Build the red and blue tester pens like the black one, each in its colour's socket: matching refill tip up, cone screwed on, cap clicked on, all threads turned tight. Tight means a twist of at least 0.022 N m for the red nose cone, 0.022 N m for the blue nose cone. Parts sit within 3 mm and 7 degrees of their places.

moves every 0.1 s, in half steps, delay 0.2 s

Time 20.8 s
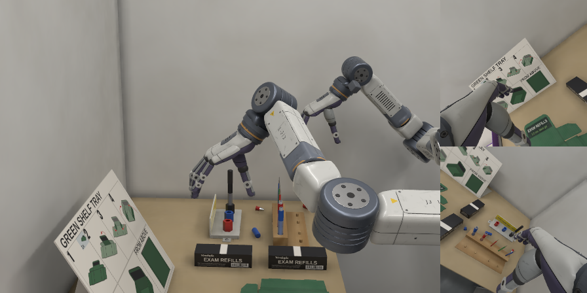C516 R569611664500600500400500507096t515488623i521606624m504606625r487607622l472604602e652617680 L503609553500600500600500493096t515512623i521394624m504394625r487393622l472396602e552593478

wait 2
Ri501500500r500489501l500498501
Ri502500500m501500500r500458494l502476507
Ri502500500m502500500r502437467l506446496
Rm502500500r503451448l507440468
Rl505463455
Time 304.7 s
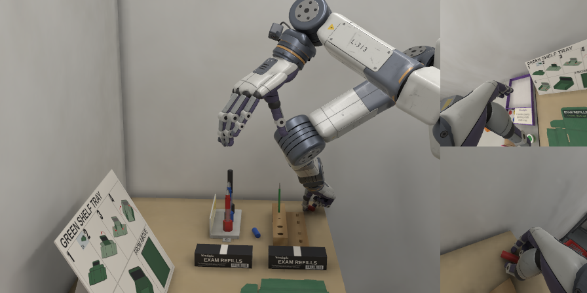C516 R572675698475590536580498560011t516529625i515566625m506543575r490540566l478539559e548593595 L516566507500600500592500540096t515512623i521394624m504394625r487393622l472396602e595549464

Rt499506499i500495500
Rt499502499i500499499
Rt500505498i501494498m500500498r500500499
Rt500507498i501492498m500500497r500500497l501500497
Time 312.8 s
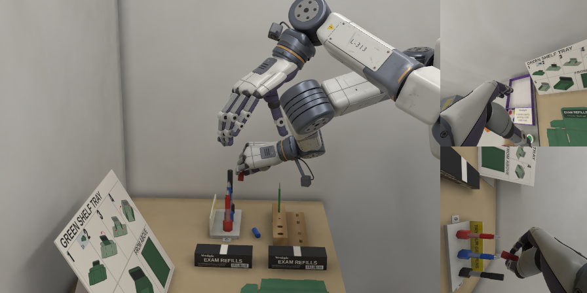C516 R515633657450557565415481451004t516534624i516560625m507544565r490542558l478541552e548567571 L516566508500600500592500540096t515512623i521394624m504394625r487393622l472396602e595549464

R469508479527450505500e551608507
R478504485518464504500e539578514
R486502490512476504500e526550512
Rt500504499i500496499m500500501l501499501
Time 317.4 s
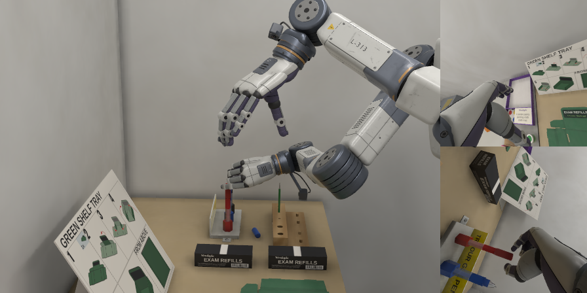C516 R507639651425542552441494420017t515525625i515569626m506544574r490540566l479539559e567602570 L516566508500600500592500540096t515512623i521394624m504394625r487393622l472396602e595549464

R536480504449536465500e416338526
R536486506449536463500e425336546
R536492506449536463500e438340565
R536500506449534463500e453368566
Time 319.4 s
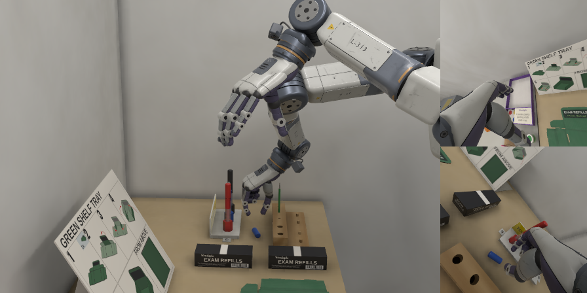C516 R526661653496600509402498480017t515525625i515569626m506544574r490540566l479539559e538562597 L516566508500600500592500540096t515512623i521394624m504394625r487393622l472396602e595549464

hold
R501508497
R502518493
R501534485
R501546480
R501554480e507536495
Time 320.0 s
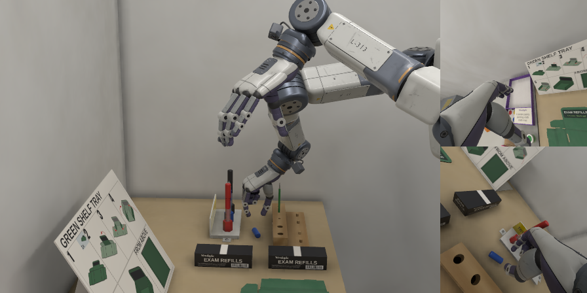C516 R526662652496600509402498480017t515525625i515569626m506544574r490540566l479539559e538563596 L516566508500600500592500540096t515512623i521394624m504394625r487393622l472396602e595549464

R502552482e506532500
R500540489
R501528496
R502516499
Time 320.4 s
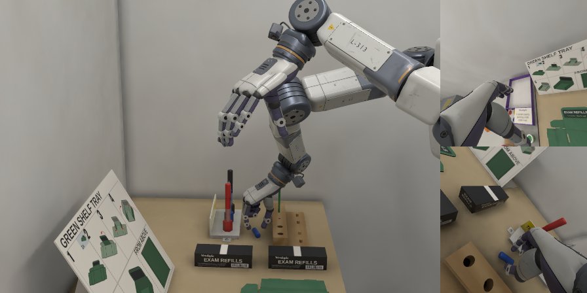C516 R526671649496600509402498480017t515525625i515569626m506544574r490540566l479539559e540569595 L516566508500600500592500540096t515512623i521394624m504394625r487393622l472396602e595549464

hold
hold
Rt501505500i500494500
Rt501505500
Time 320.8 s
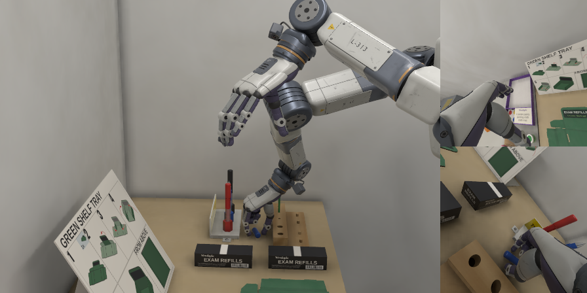C516 R526675648496600509402498480016t515525624i515569626m506544574r490540566l479539559e540572596 L516566508500600500592500540096t515512623i521394624m504394625r487393622l472396602e595549464

Rt500505500i500493500
Rt500506500i500493500
Ri500493500
Rt501506500i501493500
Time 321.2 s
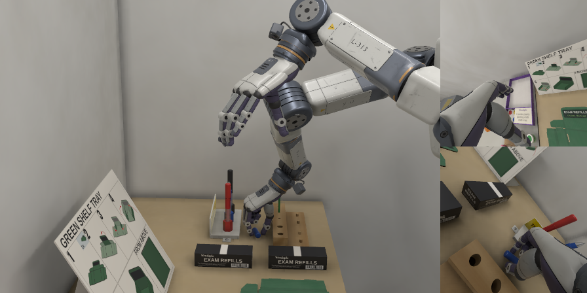C516 R526675648496600509402498480010t515528625i516562626m506544574r490540566l479539559e540572596 L516566508500600500592500540096t515512623i521394624m504394625r487393622l472396602e595549464

Rt501504499i501496499
Rt501508498i501492497m500500498r500500498l500500499
Rt501509497i501491496m500500497r500500497l500500497
Rt501511497i501490497m500500497r500500497l501500497
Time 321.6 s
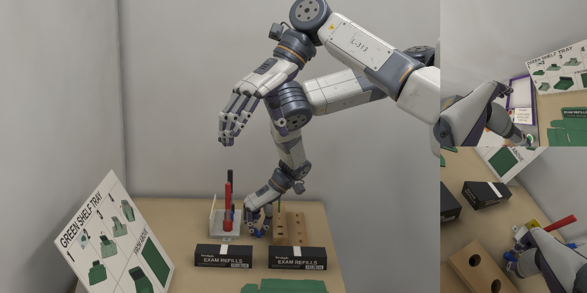C516 R526675648496600509402498480006t515530625i516558627m506544574r490540566l479539559e540572595 L516566507500600500592500540096t515512623i521394624m504394625r487393622l472396602e595549464

Rm500500497r500500497
Rm500500497r500500497l501501498
hold
R498502501m500500497r500500497l500500498
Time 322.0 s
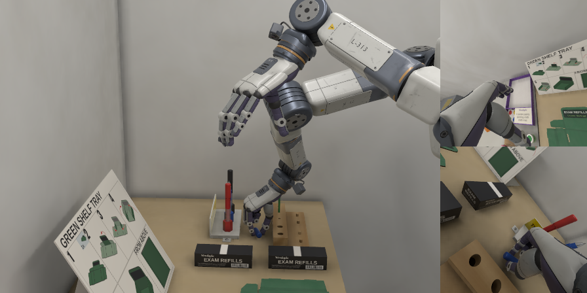C516 R526675648496600509402498480005t514531625i516557626m506544570r490540562l479539556e540572595 L516566508500600500592500540096t515512623i521394624m504394625r487393622l472396602e595549464

R498498501m500500497r500501497l500500498
R498490501
R498478501m500500497l500501499
R500466500
R500458500r499501499l500501499e494466496
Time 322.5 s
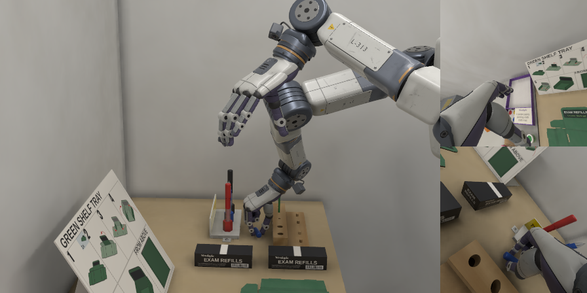C516 R526674648496600509402498480005t514531625i516557626m506544566r490541559l479540553e540572595 L516566508500600500592500540096t515512623i521394624m504394625r487393622l472396602e595549464

R502458499e494464496
R500468500
R500480500
R498490501
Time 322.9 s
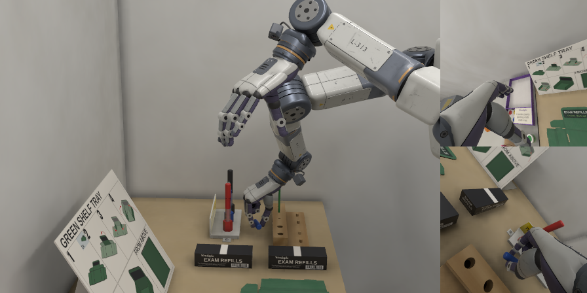C516 R526667648496600509402498480005t514531625i516557626m506544564r490541558l478541552e539566594 L516566508500600500592500540096t515512623i521394624m504394625r487393622l472396602e595549464

hold
hold
hold
hold
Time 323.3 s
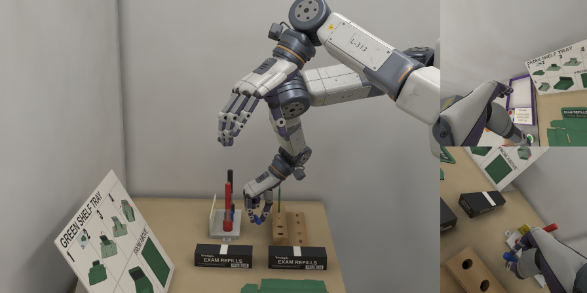C516 R526665648496600509402498480005t514531625i516557626m506544564r490541558l478541552e539564594 L516566508500600500592500540096t515512623i521394624m504394625r487393622l472396602e595549464

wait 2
R500492500497502499500
R500482500497504499500
R500462500496506499500
R500444500493508498500e496446499
R501420502490512497500e497422503 Le500500500
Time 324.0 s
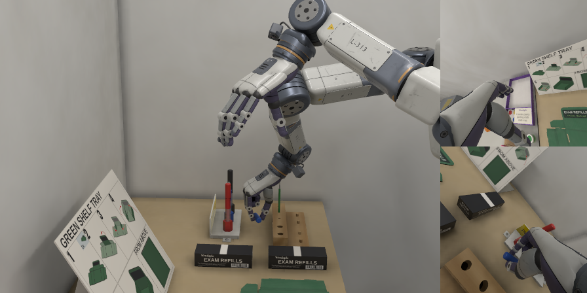C516 R526663648497600508402498481005t514531625i516557626m506544564r490541558l478541552e539563594 L516566508500600500592500540096t515512623i521394624m504394625r487393622l472396602e595549464

R499402503488514496500e499404504
R498394507480522499500e503400514
R493400511473530501500e505402532
R490428520464540506500t502510498r500501500e502422559
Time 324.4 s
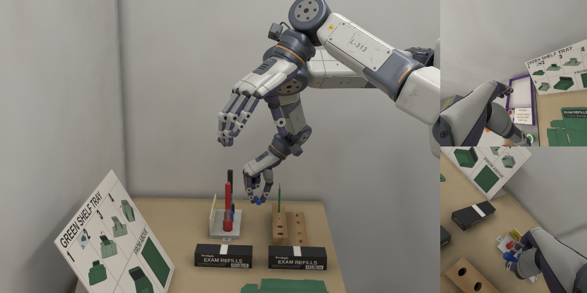C516 R526647648499600501401499489005t514531625i516557626m506544564r490541558l478541552e539550594 L516566508500600500592500540096t515512623i521394624m504394625r487393622l472396602e595549464

R484458527459546510500e500444578
R484484531454552514500
R482492532453554517500
R484496531454552519500
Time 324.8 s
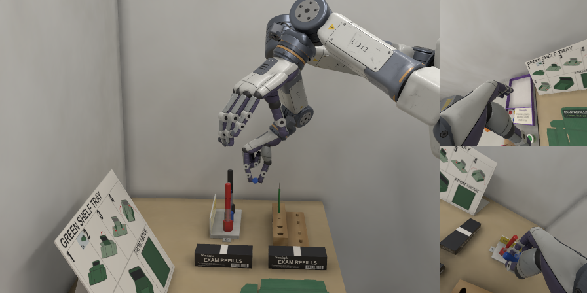C516 R524634651491597479401495516005t515531625i516557626m506544564r490542558l478541552e539535603 L516566507500600500592500540096t515512623i521394624m504394625r487393622l472396602e595549464

R483498529456552520500
R485500529460552525500e511494590
R486502526461554529500e513498589
R487504524465554532500e517508589
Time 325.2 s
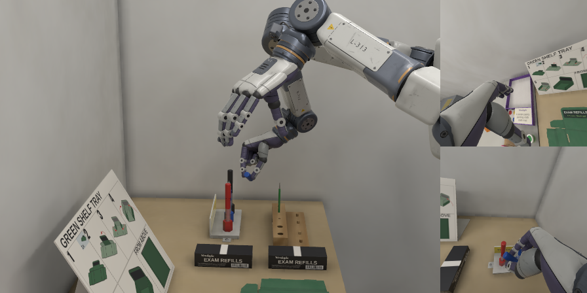C516 R519633656469585458414493550005t515531625i516557626m506544564r490542558l478541552e539532620 L516566508500600500592500540096t515512623i521394624m504394625r487393622l472396602e595549464

R487506522468552535500
R490506519475544532500
R493504515482534528500e499534526
R494504513487530524500e469566437
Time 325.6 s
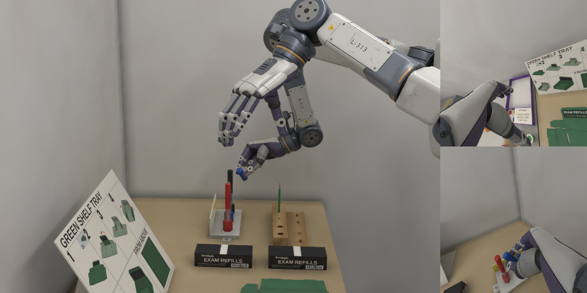C516 R516633661438565457438492578005t515531625i516557626m506544564r490542558l478541552e542533636 L516566508500600500592500540096t515512623i521394624m504394625r487393622l472396602e595550464

R491506510487530524500e453602364
R487510507485538531500e462642312 Le500498500
R484512508483546540500e489650309
R486514509482550545500e515638329
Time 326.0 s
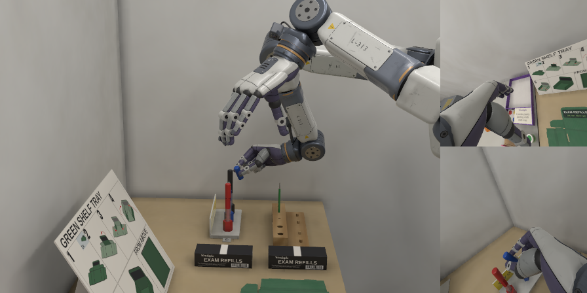C516 R514633664421550466456492590005t515531625i516557626m506544564r490542558l478541552e538544629 L516566508500600500592500540096t515512623i521394624m504394625r487393622l472396602e595549464

R485512512481552547500e529602367
R488510513481548543500e532572399
R488510508485542535500e526542429
R489506506490530525500e518524455
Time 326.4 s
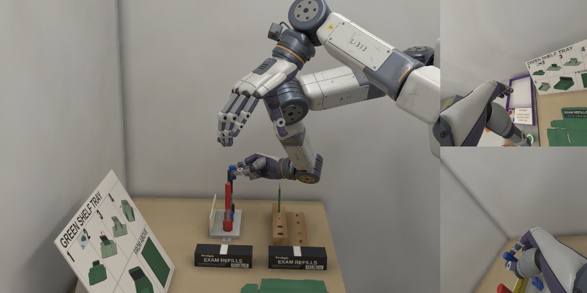C516 R510635667403522490488495599005t515531625i516557626m506544564r490542558l478541552e539569598 L516566507500600500592500540096t515512623i521394624m504394625r487393622l472396602e595549464

R492504501493520515500e511512473
R496502501496510508500
hold
hold
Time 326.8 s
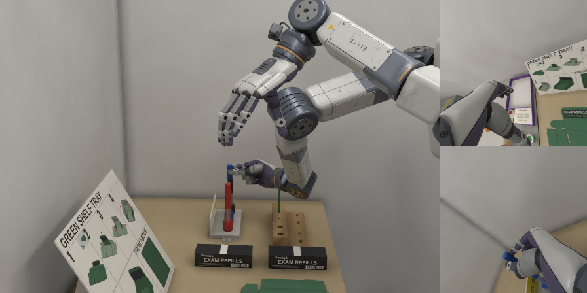C516 R509635668400507506506501600005t515531625i516557626m506544564r490542558l478541552e543575588 L516566507500600500592500540096t515512623i521394624m504394625r487393622l472396602e595549464

hold
hold
hold
hold
R498504501502500499500
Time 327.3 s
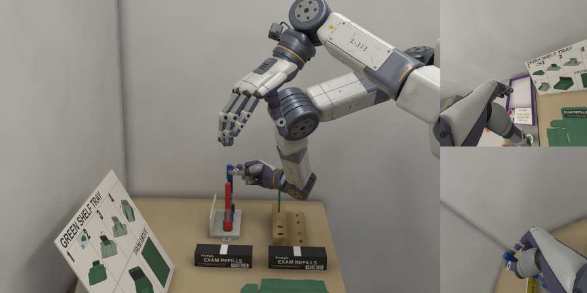C516 R509635669400507507507502600005t515531625i516557626m506544564r490542558l478541552e543575588 L516566508500600500592500540096t515512623i521394624m504394625r487393622l472396602e595549464

R496508501506500498500
R496516501505500496500
R498520501505500496500
R500526500
R500528500
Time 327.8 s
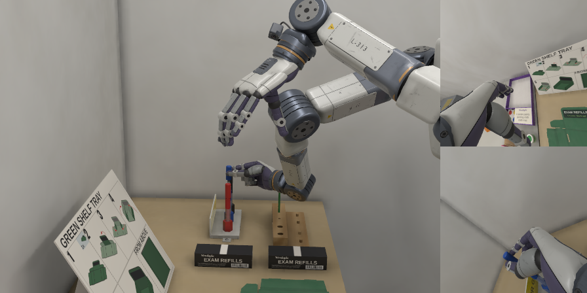C516 R508637669401508507507499600005t515531625i516557626m506544564r490542558l478541552e543576588 L516566508500600500592500540096t515512623i521394624m504394625r487393622l472396602e595549464

R500528500e510528499
R500522500
R500518500
R500512500
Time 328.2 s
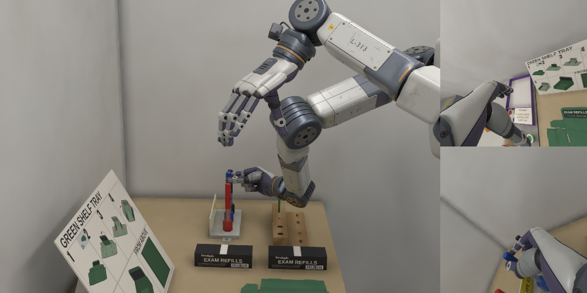C516 R508642669401509508507498600005t515531625i516557626m506544564r490542558l478541552e545581588 L516566508500600500592500540096t515512623i521394624m504394625r487393622l472396602e595549464

hold
hold
hold
Rt500508498i501493498
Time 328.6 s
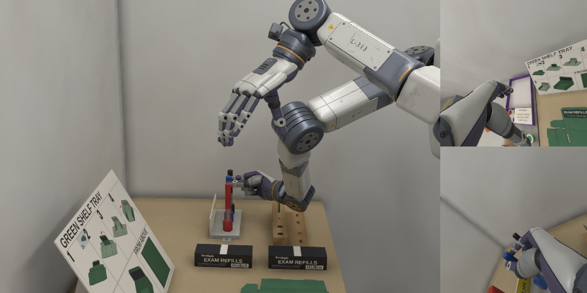C516 R508644669401509508507498600005t515531625i516557626m506544564r490542558l478541552e546583588 L516566508500600500592500540096t515512623i521394624m504394625r487393622l472396602e595549464

Rt500503499i500498499
Rt500499500i500501500
Rt500497500i500503500
Rt500495500i499505500
Rt500490499i499512499m500499504r500498503l500498502
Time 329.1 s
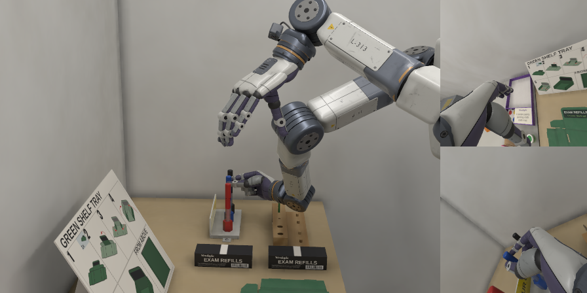C516 R508644669401509508507498600007t515530625i516559626m506544564r490542558l478541552e546583588 L516566508500600500592500540096t515512623i521394624m504394625r487393622l472396602e595549464

Rt500495499i499509499m500500504r500498504l501498503
Rt500499499m500500504r500497504l501498503
Rt500503500i500501500r500499503l501500504
Rm500500502l500500503
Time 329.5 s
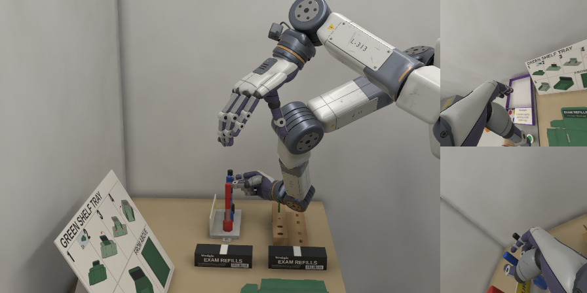C516 R508644669401509508507498600019t515522624i515568626m506544567r490540560l478539554e546583588 L516566508500600500592500540096t515512623i521394624m504394625r487393622l472396602e595549464

Rm500500502r500500502l500500503
Ri500499500m500500502r500500502
Rm500500502
Rm500500502r500501501
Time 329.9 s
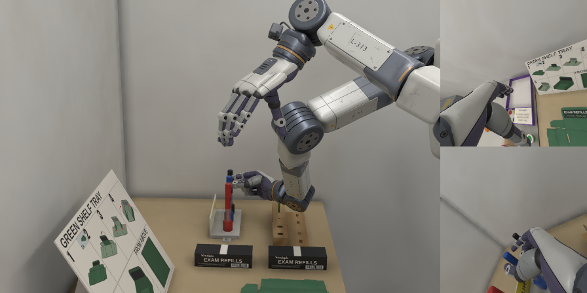C516 R508644669401509508507498600017t515525624i515570626m507544571r490539564l479539559e546583588 L516566508500600500592500540096t515512623i521394624m504394625r487393622l472396602e595549464

R500498500m500500502r500501501
R500492500m500500502
R500482500m500500502
R500468500
R500460500
R500456500
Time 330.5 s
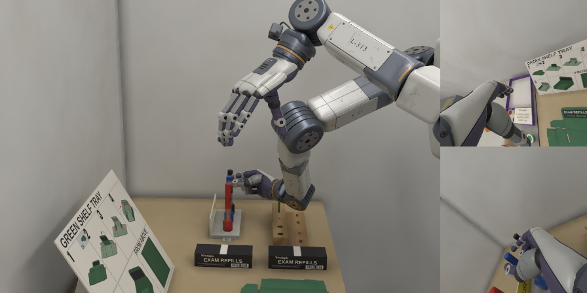C516 R508643669401509508507498600017t515525624i515569626m507543573r490540566l479539559e545582588 L516566508500600500592500540096t515512623i521394624m504394625r487393622l472396602e595549464

R500462500
R500470500
R500484500
hold
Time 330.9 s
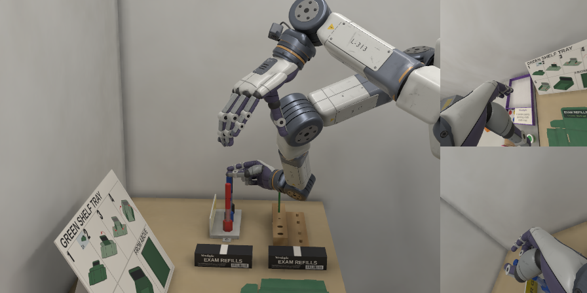C516 R508635669401509508507498600017t515525624i515569626m507543574r490540566l479539559e545577585 L516566508500600500592500540096t515512623i521394624m504394625r487393622l472396602e595549464

R500498500
hold
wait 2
R497498503500496500500
R492492507502492499500
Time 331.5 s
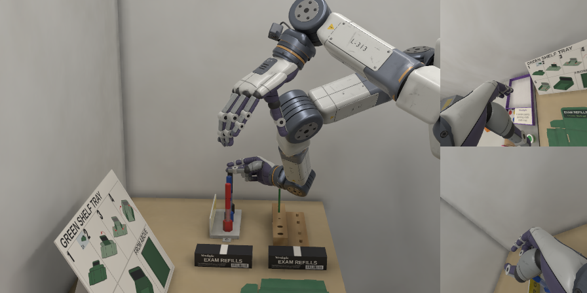C516 R508633669401509508507498600017t515525624i515569626m507543574r490540566l479539559e544576584 L516566508500600500592500540096t515512623i521394624m504394625r487393622l472396602e595549464

R484486514506486498500
R478480516508480497500
R473474518507474495500e506528511
R470472517508468493500e510536509
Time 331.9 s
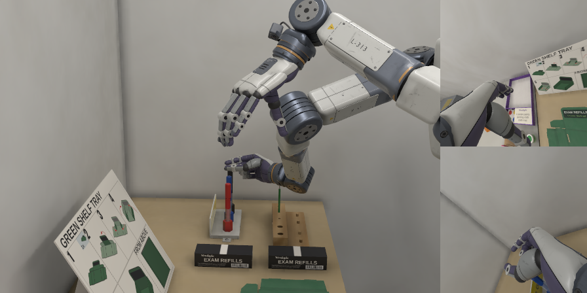C516 R506631670400509502501496600017t515525624i515569626m507543574r490540566l479539559e544577585 L516566508500600500592500540096t515512623i521394624m504394625r487393622l472396602e595549464

R465470515509464488500e512542510
R464470513508460482500e512546517
R465472508508460474500e515548518
R469478503508460468500e518550519
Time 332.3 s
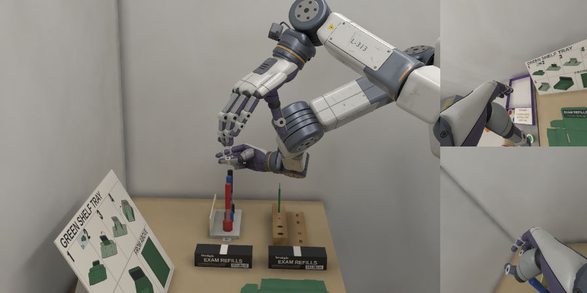C516 R500626672403515481480491598017t515525624i515569626m507543574r490540566l479539559e546583588 L516566508500600500592500540096t515512623i521394624m504394625r487393622l472396602e595549464

R471482497507460461500e520552520
R479490495507464453500e523554524
R485496493506470447500e525554523
R494502489508478440500e527552522
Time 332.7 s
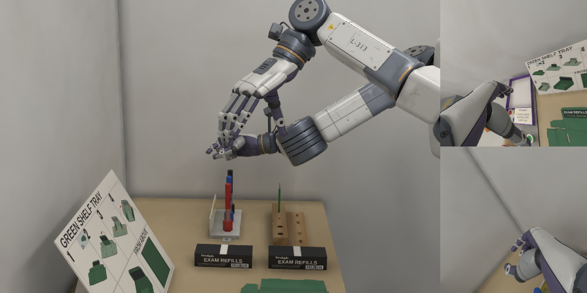C516 R495623672417537458453494588017t515525624i515569626m507543574r490540566l479539559e549592591 L516566508500600500592500540096t515512623i521394624m504394625r487393622l472396602e595549464

R500506489511484436500e530552523
R510506492515492435500e531552523
R515506495518500436500e532550525
R520504497523508439500e533548522
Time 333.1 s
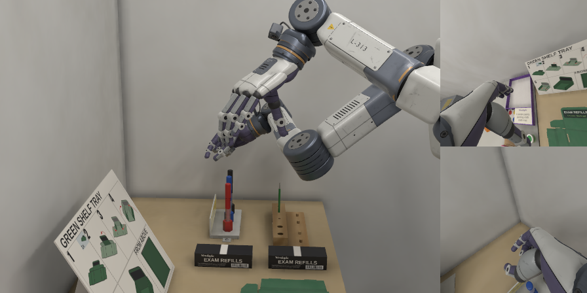C516 R495625670444567451442511581017t515525624i515569626m507543574r490540566l479539559e554602595 L516566508500600500592500540096t515512623i521394624m504394625r487393622l472396602e595549464

R522502496526514442500e535544521
R524498496529516449500e535540519
R524494496529518456500e532536518
R523492494531520463500e531532516
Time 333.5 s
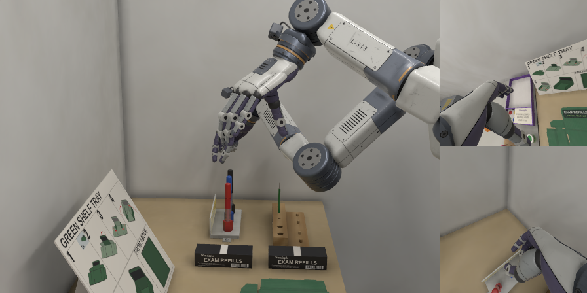C516 R500626670473590465453519586017t515525624i515569626m507543574r490540566l479539559e560611599 L516566508500600500592500540096t515512623i521394624m504394625r487393622l472396602e595549464

R521490494530520470500e528528513
R519490493528518477500e526524512
R515490495524514483500e521518512
R511490494521512486500e516514509
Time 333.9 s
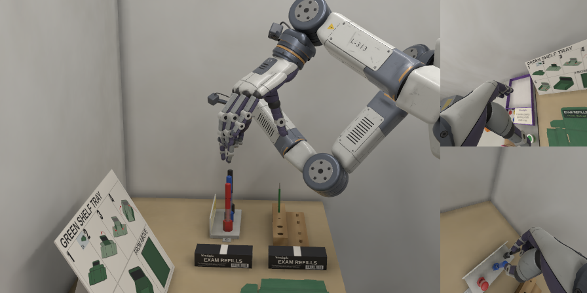C516 R505625669492599486468511594017t515525624i515569626m507543574r490540566l479539559e566617602 L516566508500600500592500540096t515512623i521394624m504394625r487393622l472396602e595549464

R507492495516508490500e511510507
hold
R502498499504502499500
hold
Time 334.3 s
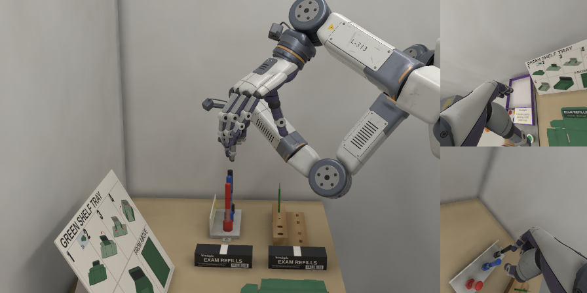C516 R507624669500600499476501597017t515525624i515569626m507543574r490540566l479539559e569620604 L516566508500600500592500540096t515512623i521394624m504394625r487393622l472396602e595549464

hold
hold
R500508500
R500520500
R500538500
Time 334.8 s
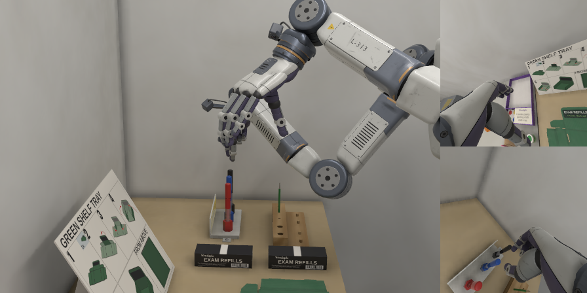C516 R508623669500600500476500597017t515525624i515569626m507543574r490540566l479539559e570620604 L516566508500600500592500540096t515512623i521394624m504394625r487393622l472396602e595549464

R500548500
R499544498
R499532498
R500516500
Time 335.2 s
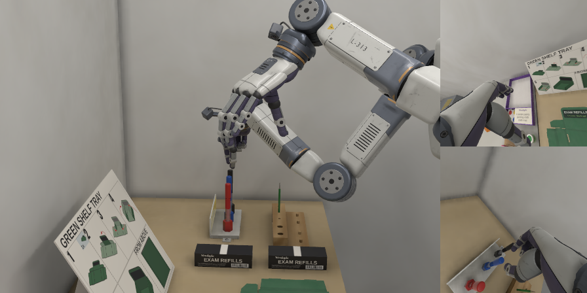C516 R508630669500600500477500597017t515525624i515569626m507543574r490540566l479539559e572622604 L516566508500600500592500540096t515512623i521394624m504394625r487393622l472396602e595549464

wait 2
R500500500
hold
Rt504502500i500503500m499500501
Rt527513498i499524499m499501514r500499505l500500502
Rt547533486i501549491m497529546r498509535l500499514
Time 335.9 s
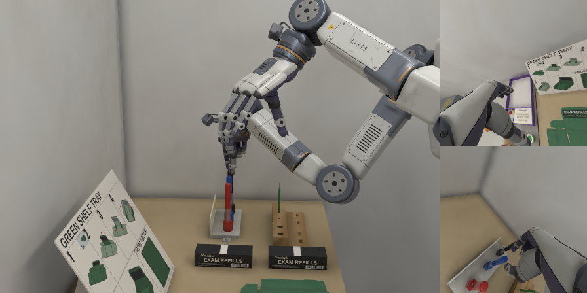C516 R508633669500600500476500597017t515525624i515569626m507543574r490540566l479539559e574624603 L516566508500600500592500540096t515512623i521394624m504394625r487393622l472396602e595549464

Rt546551469i506558479m497582543r494551554l493522540
Rt520559457i510544477m499601513r492595530l483565536
Rt494548463i509524483m501574485r493587499l479577511
Rt487527478i506512489m501529483r499548482l487557487
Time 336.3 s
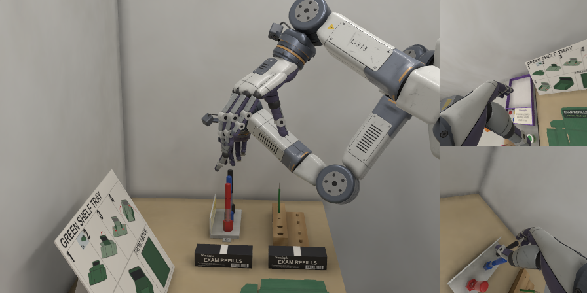C516 R508633669500600500476500597026t563555612i516617617m503575622r488551605l479540579e574624603 L516566508500600500592500540096t515512623i521394624m504394625r487393622l472396602e595549464

Rt492509493i502501499m501505495l498519490
Rt498494506i495479517m500478513r502494504l500504497
Rt494479513i491445529m500429513r503457516l503480512
Rt483465512i492420521m501408483r506415497l510444509
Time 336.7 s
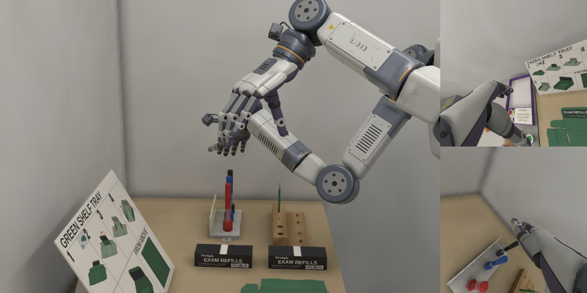C516 R508633669500600500476500597028t559602575i526641599m504647608r482638604l459617591e574624603 L516566508500600500592500540096t515512623i521394624m504394625r487393622l472396602e595549464

Rt471457501i497435507m502427456r506418460l517426479
Rt472463493m504468459r504452451l513447458
Rt481479495m502493481r501487469l509481462
Rt491490496i500495499m500498493r501498491l503499483
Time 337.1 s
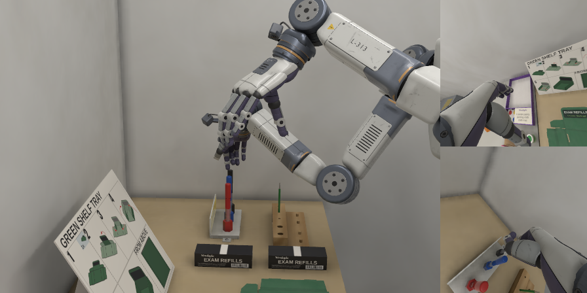C516 R508633669500600500476500597000t541568588i516564628m505551598r488552601l468557598e574624603 L516566508500600500592500540096t515512623i521394624m504394625r487393622l472396602e595549464

Rt496495498i500495499m500500495r500500494
R500500500500496500500t498497498
R500500500503492501500
R501500497505482502500
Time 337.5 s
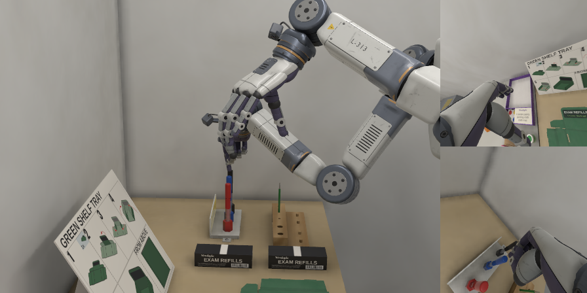C516 R508633669500600500476500597000t522546581i517551625m506543577r490540569l478539560e574624603 L516566508500600500592500540096t515512623i521394624m504394625r487393622l472396602e595549464

R501500497508472506500e535524515
R501500497512460509500e560538544
R501498497516448509500e587548582
R503498497519440510500e602546606
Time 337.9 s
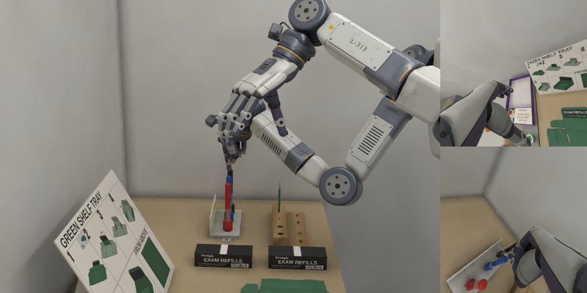C516 R508633669498600503467497594000t521544580i517548625m506544575r490540566l478539560e577626604 L516566508500600500592500540096t515512623i521394624m504394625r487393622l472396602e595549464

R503500497517440511500e603534616
R503506497512450510500e588520596
R501516497508466506500
R501522496503482503500
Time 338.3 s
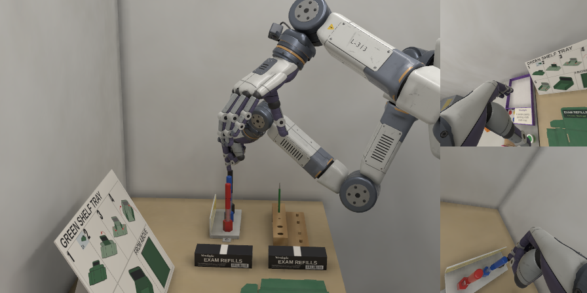C516 R508633669489599512437484576000t521544580i517548625m506544575r490540566l478539560e594634621 L516566508500600500592500540096t515512623i521394624m504394625r487393622l472396602e595549464

R499522498
R500518500
R498516501
R500516500500500500500
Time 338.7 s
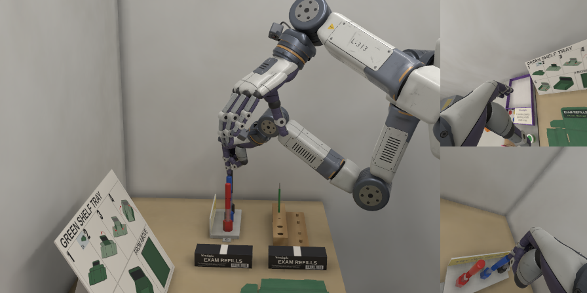C516 R508636668485598513426480565000t521544580i517548625m506544575r490540566l478539560e603635628 L516566508500600500592500540096t515512623i521394624m504394625r487393622l472396602e595549464

R500520500
R500524500i500499500e514502503
R498530501e517500511
R498532501e519500519
